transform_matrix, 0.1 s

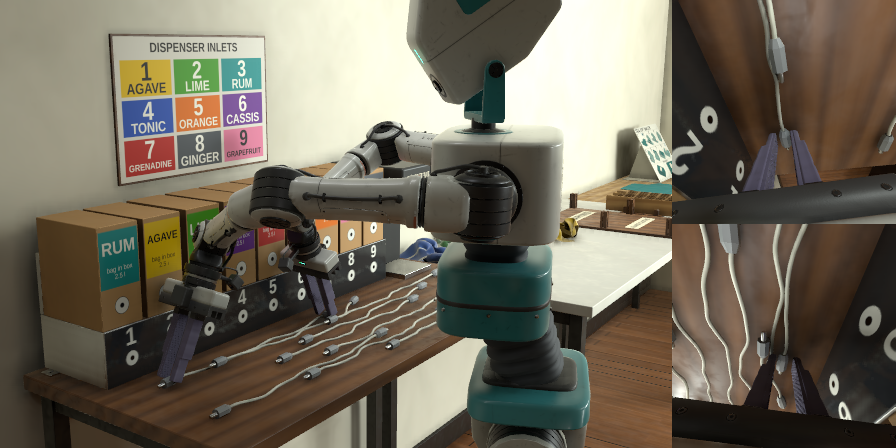R 438 -275 871, -12 -40 -91, 92 -38 5, 26. L 608 162 872, 19 38 -90, -93 36 -4, 22. Base. Camera -59 1465 1451, 26 -94 -21, -97 -26 -1
right matrix: 0.363 0.924 -0.121 0.438 0.833 -0.380 -0.403 -0.275 -0.418 0.046 -0.907 0.871; gripper: 0.026
left matrix: -0.311 -0.931 0.193 0.608 -0.849 0.363 0.383 0.162 -0.427 -0.044 -0.903 0.872; gripper: 0.022
base: 0.000 0.000 0.000

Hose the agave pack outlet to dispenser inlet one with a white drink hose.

right matrix: 0.364 0.924 -0.115 0.438 0.833 -0.378 -0.405 -0.276 -0.418 0.051 -0.907 0.871; gripper: 0.031
left matrix: -0.310 -0.929 0.201 0.609 -0.849 0.366 0.382 0.162 -0.428 -0.052 -0.902 0.872; gripper: 0.031
